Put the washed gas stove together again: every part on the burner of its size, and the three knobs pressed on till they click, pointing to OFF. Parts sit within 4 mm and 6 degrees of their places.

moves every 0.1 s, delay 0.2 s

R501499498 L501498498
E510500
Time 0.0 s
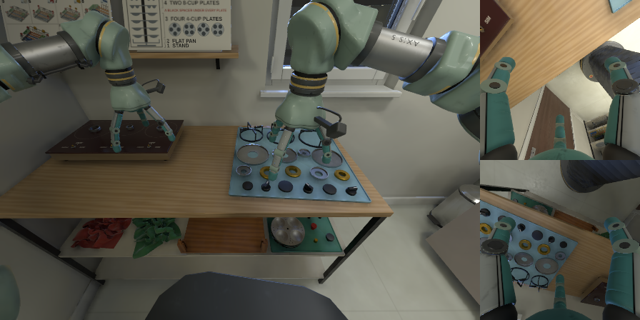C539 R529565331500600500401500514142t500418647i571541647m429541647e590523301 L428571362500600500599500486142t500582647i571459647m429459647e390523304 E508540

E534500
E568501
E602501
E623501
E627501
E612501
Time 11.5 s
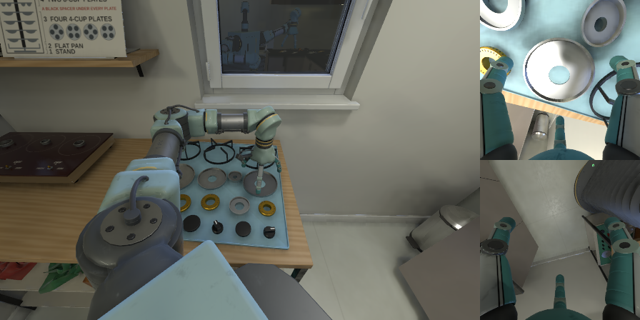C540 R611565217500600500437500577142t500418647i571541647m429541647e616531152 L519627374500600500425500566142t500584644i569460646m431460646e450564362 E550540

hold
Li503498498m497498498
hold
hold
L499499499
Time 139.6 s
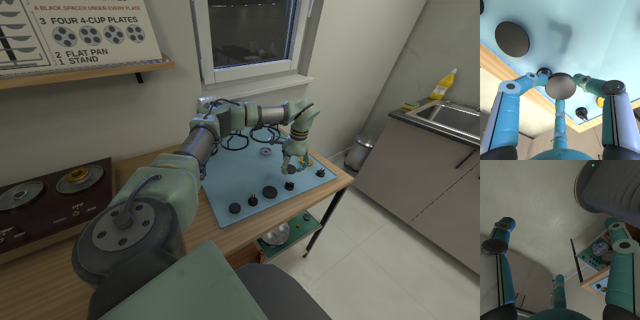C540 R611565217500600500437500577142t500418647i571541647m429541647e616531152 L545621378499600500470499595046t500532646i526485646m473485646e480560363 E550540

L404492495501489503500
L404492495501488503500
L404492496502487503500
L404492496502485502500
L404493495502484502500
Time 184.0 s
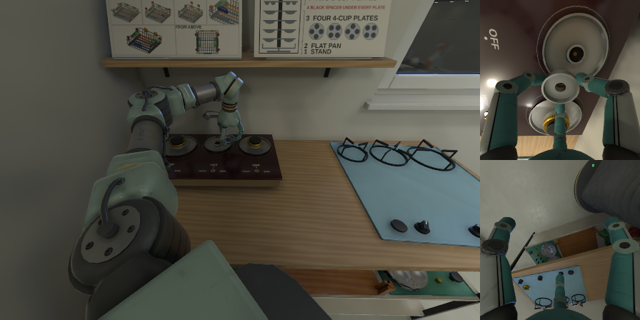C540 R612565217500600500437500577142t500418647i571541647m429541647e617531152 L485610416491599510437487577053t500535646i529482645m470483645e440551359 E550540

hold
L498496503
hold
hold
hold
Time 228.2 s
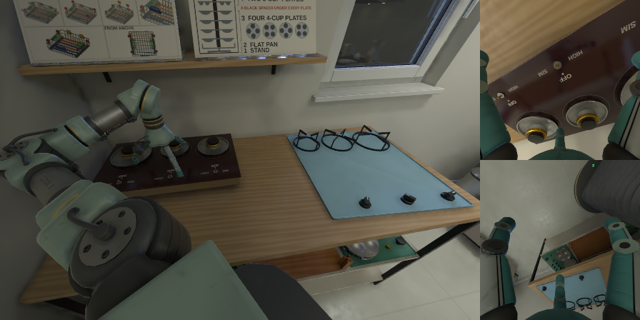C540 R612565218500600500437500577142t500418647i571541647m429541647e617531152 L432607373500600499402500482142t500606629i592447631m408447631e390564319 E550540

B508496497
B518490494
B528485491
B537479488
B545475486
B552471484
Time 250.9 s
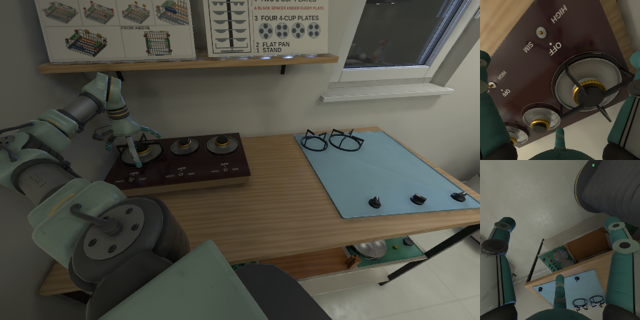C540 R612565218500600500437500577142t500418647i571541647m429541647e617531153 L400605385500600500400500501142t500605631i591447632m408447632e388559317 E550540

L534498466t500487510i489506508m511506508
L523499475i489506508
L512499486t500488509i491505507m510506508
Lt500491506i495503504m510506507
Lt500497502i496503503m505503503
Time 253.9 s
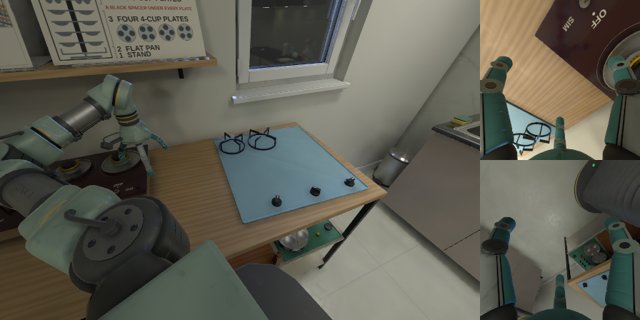C539 R613565218500600500437500577142t500418647i571541647m429541647e618531153 L415603372501600500400501499142t500586645i574457645m425457644e384561309 E551540

B560485470
B557486471
B552488474
B545490478
B536492482
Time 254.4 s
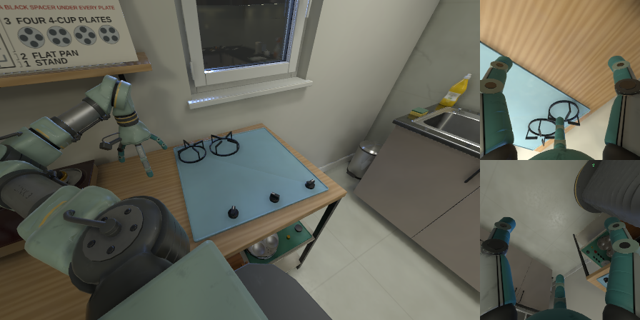C540 R612565218500600500437500577142t500418647i571541647m429541647e615531152 L414603371500600500400500499142t500586645i574457645m425457644e381561307 E550540

B524494487
B512497494
hold
hold
hold
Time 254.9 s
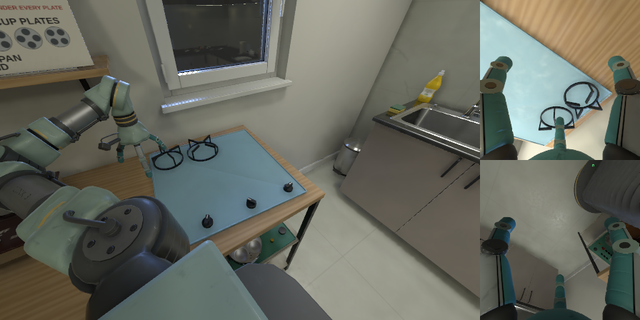C540 R611565217499600500437500577142t500418647i571541647m429541647e615531151 L413603370500600500400500499142t500586645i574457645m425457644e382561308 E550540

hold
hold
hold
hold
hold
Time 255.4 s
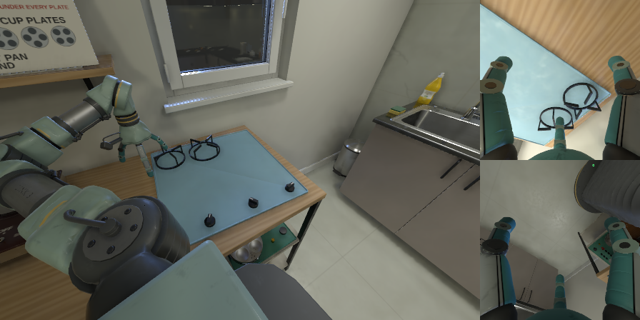C540 R612565218500600500437500577142t500418647i571541647m429541647e617531153 L414603371500600500400500499142t500586645i574457645m425457644e384561310 E550540

hold
hold
hold
hold
L500504507
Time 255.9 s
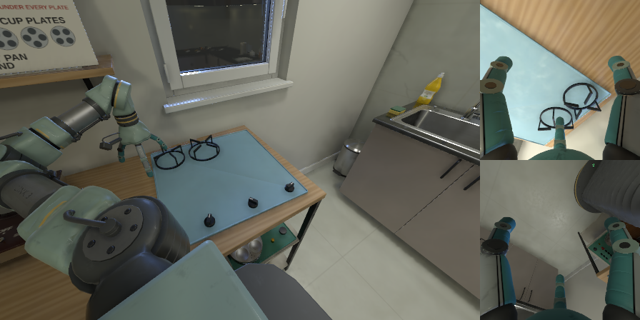C540 R612565218500600500437500577142t500418647i571541647m429541647e617531153 L414603371500600500400500499142t500586645i574457645m425457644e384561310 E550540

L500510518
L500519539
L500525558
L500528572
L500526578
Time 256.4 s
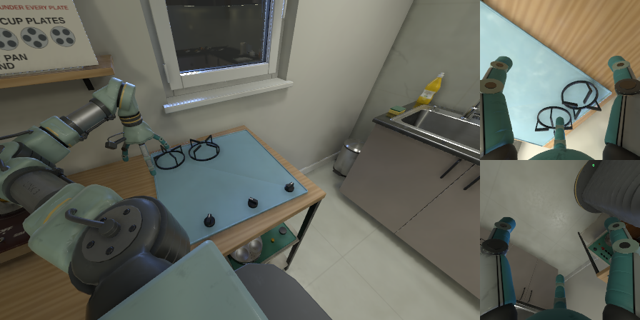C539 R612565218500600500437500577142t500418647i571541647m429541647e617531153 L414607378500600500400500499142t500586645i574457645m425457644e386562313 E550540

L500522574
L500517565
L500512550
L499508537
L499504523
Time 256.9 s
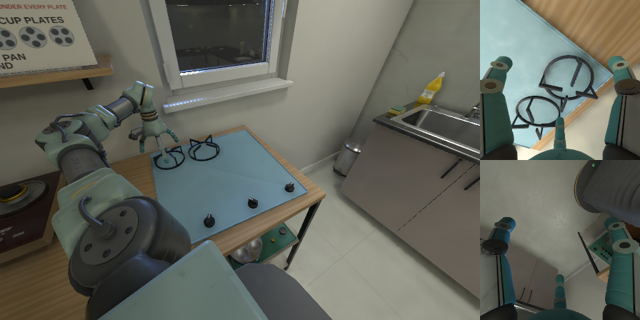C540 R612565218500600500437500577142t500418647i571541647m429541647e617531152 L414617404500600499400500499142t500586645i574457645m425457644e400560334 E550540

L499501513
L500500506
hold
hold
hold
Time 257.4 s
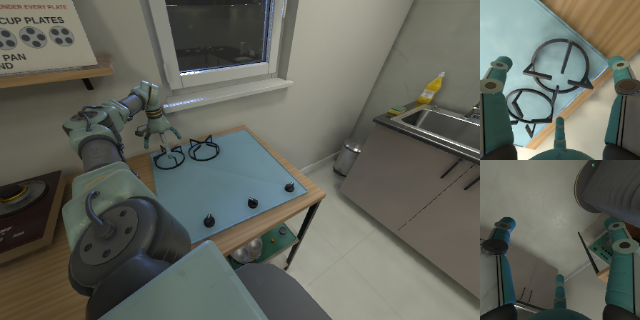C540 R612565218500600500437500577142t500418647i571541647m429541647e617531152 L414619413500600500400500499142t500586645i574457645m425457644e409558342 E550540

hold
L500502498
L500507498500499500500
L500516498
L500524499
L500530499
L499532499
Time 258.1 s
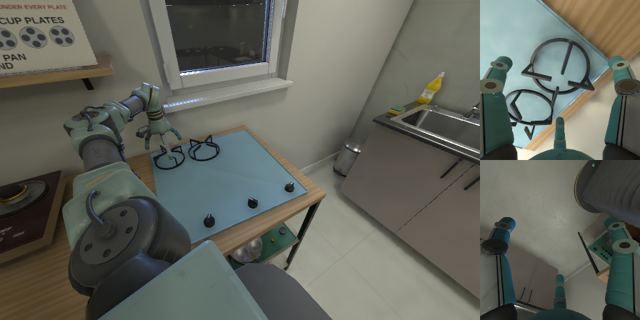C540 R612565218500600500437500577142t500418647i571541647m429541647e617531152 L414621413500600500400500499142t500586645i574457645m425457644e409558343 E550540

L499530499
L499526499t500494502i497502502m503502502
L500518498m504503502
L500512498i496502502
Lt500497501i497502501m503502501
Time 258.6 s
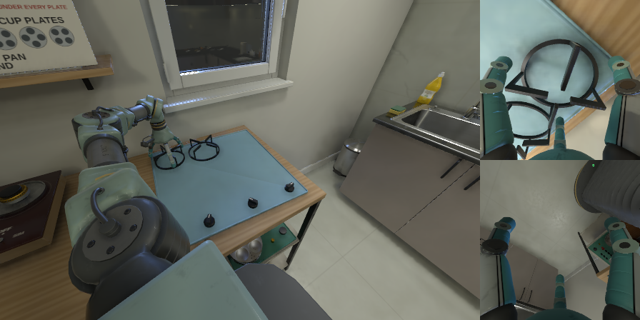C540 R612565218500600500437500577142t500418647i571541647m429541647e617531152 L414633413500600499400500499142t500585645i574457645m426457644e411559344 E550540

Lt500489504i486508505m514508505
Lt500501500i496503502m505503502
Lt500491503i484509504m517509504
Lt500481504i472516503m528516503
Lt500474505i463521502m537520502
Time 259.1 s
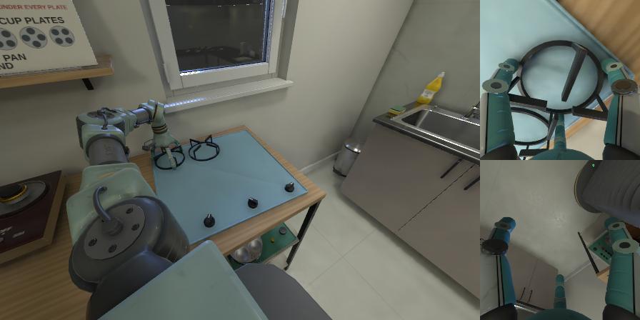C540 R612565218500600500437500577142t500418647i571541647m429541647e617531152 L414636413500600500400500498137t500577648i566462648m434462648e412559345 E550540

Li465520502
Lt500475504
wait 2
L499496499m535520502
L499491498
L501479495
L504466491500502499500
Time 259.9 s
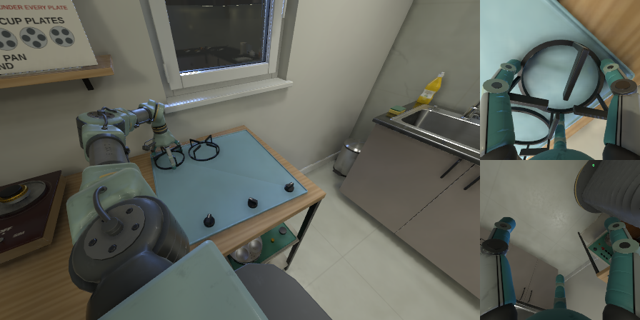C540 R612565218500600500437500577142t500418647i571541647m429541647e617531152 L414636413500600500400500498132t500576649i564463649m436464648e412559345 E550540

L511452481500507500500
L517442471501515500500
L523442458501524500500
L528445448501532500500
L533453439500537500500e470496466
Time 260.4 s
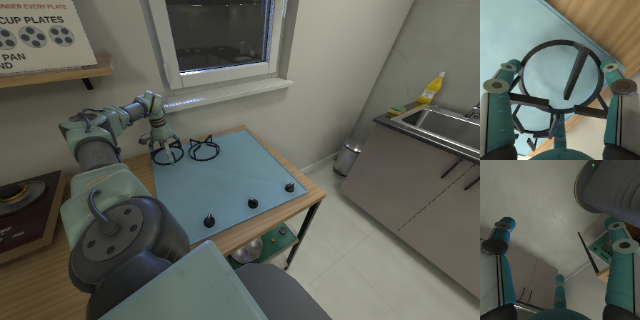C540 R612565217500600500437500577142t500418647i571541647m429541647e617531152 L417625409500600499400500504132t500576649i564464649m436464648e406559339 E550540

L536460435500537500500e474496469
L534467439499532500500e480496475
L530474446499525500500e485497480
L521481461499516500500
L514488474
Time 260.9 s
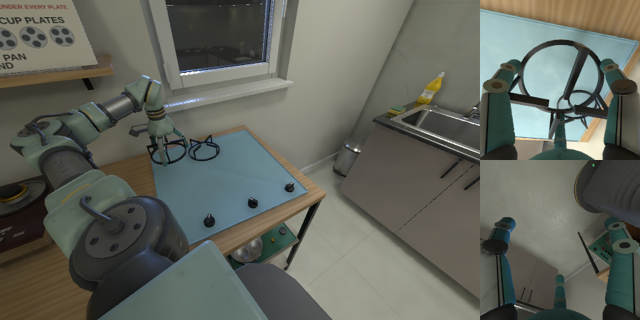C540 R612565218500600500437500577142t500418647i571541647m429541647e617531152 L428607389500600501411500545132t500576649i564464649m436464648e394557327 E550540

L507493486
hold
hold
hold
hold
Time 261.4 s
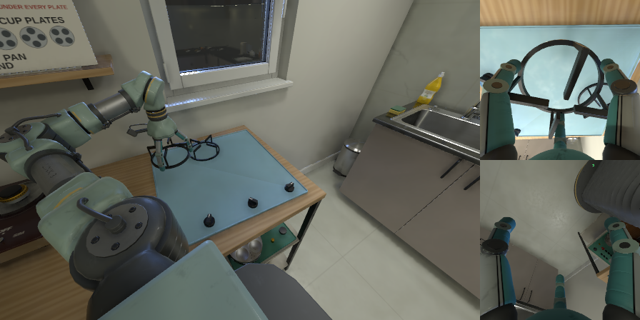C540 R612565218500600500437500577142t500418647i571541647m429541647e617531153 L434603379500600500418500557132t500576649i564464649m436464648e392556323 E550540

B497501502
B487503508
B472506516
B456508525
B445510531
B438511535
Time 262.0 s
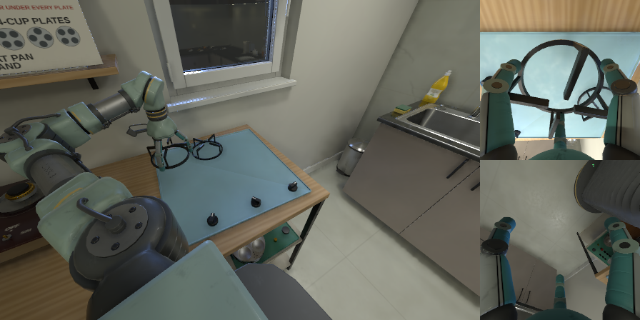C540 R611566217499600499437500577142t500418647i571541647m429541647e614531151 L433603378499600499418500557132t500576649i564464649m436464648e389556322 E550540

Li466521502m534521502 B436512536
B439511535
B446510531
B458508525
B472506517
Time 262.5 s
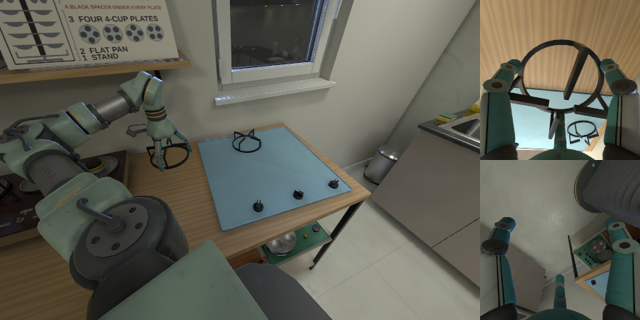C539 R612564218500600500437500577142t500418647i571541647m429541647e618531153 L434603378501600500418501557132t500576649i564464649m436465649e393557324 E550540

B487503508
B490504506
B483509511
B468517521
B455523529
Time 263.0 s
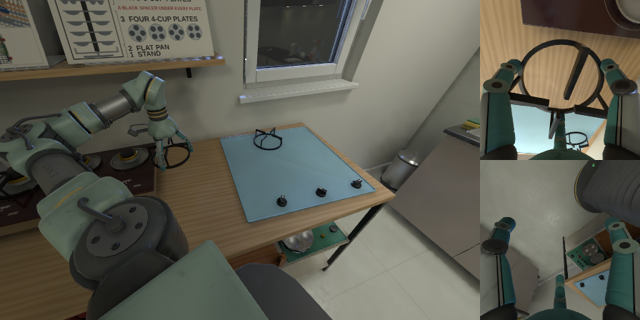C539 R613565218500600500437500577142t500418647i571541647m429541647e618531153 L435603379500600500418500557132t500576649i564464649m436465649e393557325 E551540

B445527534
B441528536
B442528536
B448526533
B458522528
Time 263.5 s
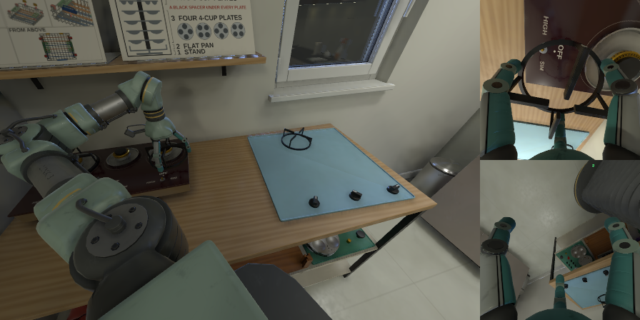C540 R611564217500600500436500577142t500418647i571541647m429541647e617531151 L433603378501600500418500557132t500576649i564464649m436465649e392557322 E550540

B470515520
B483508512
hold
hold
hold
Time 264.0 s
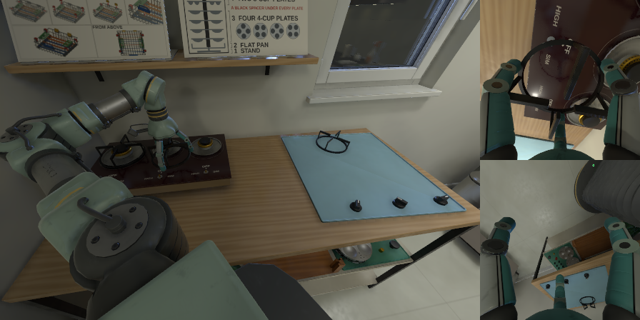C540 R613565218500600500437500577142t500418647i571541647m429541647e619532152 L435603378501600500418501557132t500576649i564464649m436465649e394556324 E551540

hold
hold
hold
hold
hold
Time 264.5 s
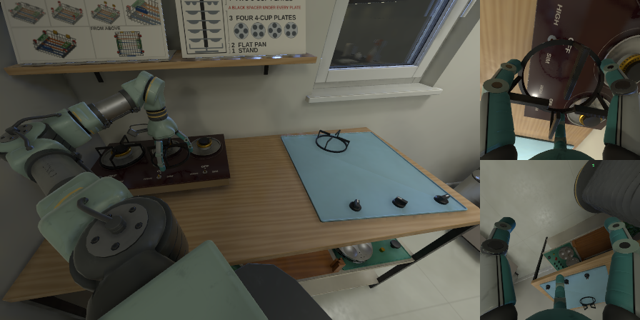C540 R612565218500600500437500577142t500418647i571541647m429541647e616531152 L434603378500600500418500557132t500576649i564464649m436465649e391556323 E550540

hold
L496498506
L488499514
L479501525
R498498498 L474504531
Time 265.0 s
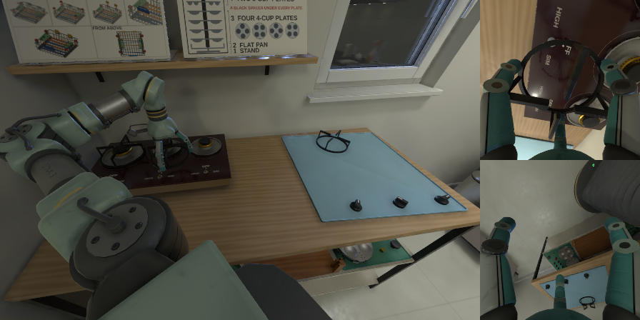C540 R612565218500600500437500577142t500418647i571541647m429541647e617531152 L434603379500600500418500557132t500576649i564464649m436465649e392556324 E550540

L474508531
L477510528
L481510525
L483508523
L484506524501501501500
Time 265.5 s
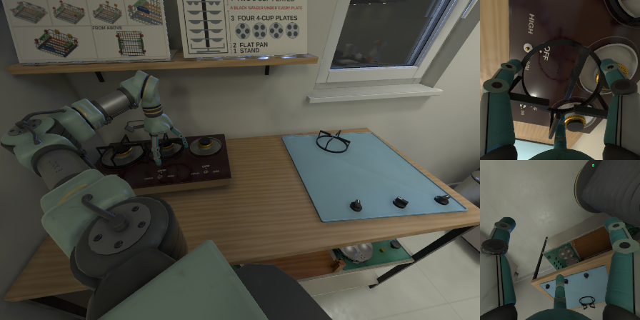C540 R612565218500600500437500577142t500418647i571541647m429541647e617531152 L426605389500600499418501557132t500576649i564464649m436465649e394555327 E550540

L485503525
L487501526
L489500527
L491503527
L492506527
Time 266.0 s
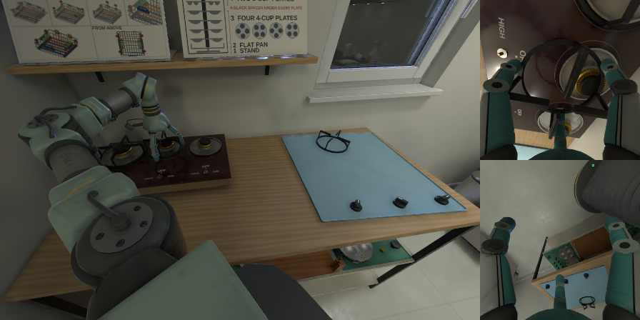C540 R612565218500600500437500577142t500418647i571541647m429541647e617531152 L420608399500600500418500558132t500576649i564464649m436465649e399555332 E550540

L494509525
L495510522t500476504i465521502m534522502
L496508516
L498505510
L499501504
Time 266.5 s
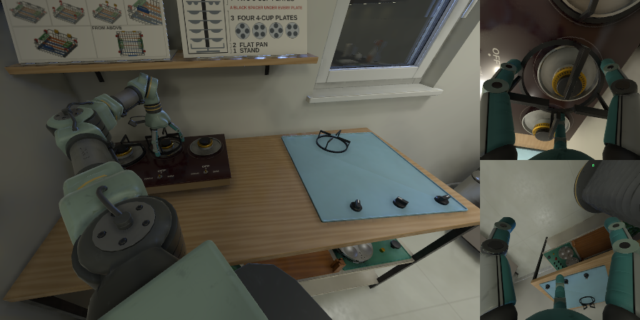C540 R612565218500600500437500577142t500418647i571541647m429541647e617531152 L417611409500600500418500558132t500577649i564464649m436465649e406555340 E550540

hold
hold
hold
hold
hold
hold
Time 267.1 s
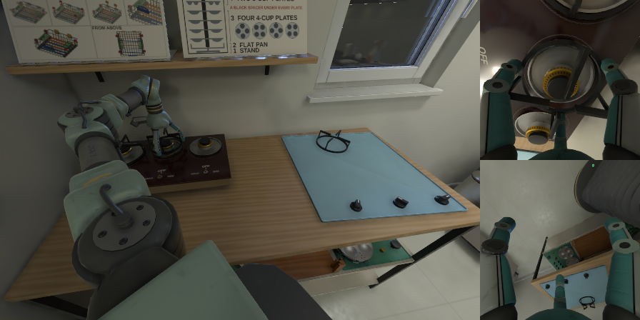C540 R612565218500600500437500577142t500418647i571541647m429541647e617531152 L416613412500600500418500558132t500577649i563464649m436466649e408555342 E550540

L500499498501501499500
L499501498
L499502497
L499503497501501500500i467521502m534520502
L499506497
L499509498
L499512498
